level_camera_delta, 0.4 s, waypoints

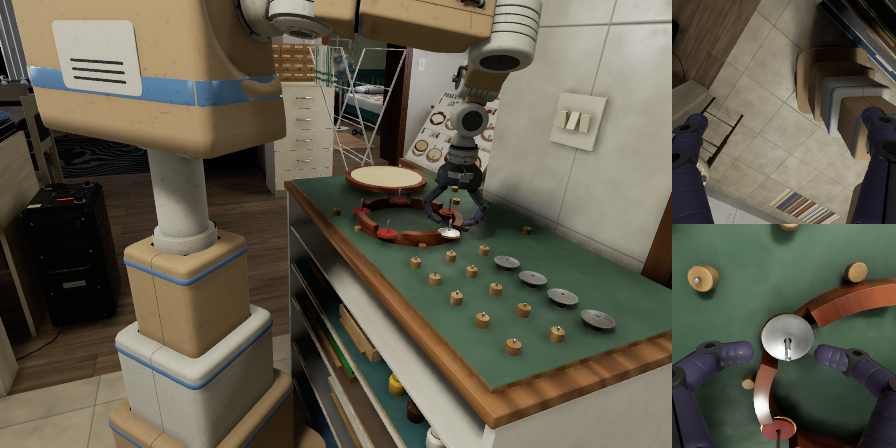R 270 358 839, 0 100 0, -98 0 22, 45, tips 0 -31 130, 0 31 131. L -465 46 1189, 0 100 0, 88 0 -47, 126, tips 0 75 146, 0 -74 147. Base. Camera 1290, 1 40 92, 100 -3 0

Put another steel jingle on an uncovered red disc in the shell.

R545478432500488500501t500501500i500500500 L500500499 B500500500
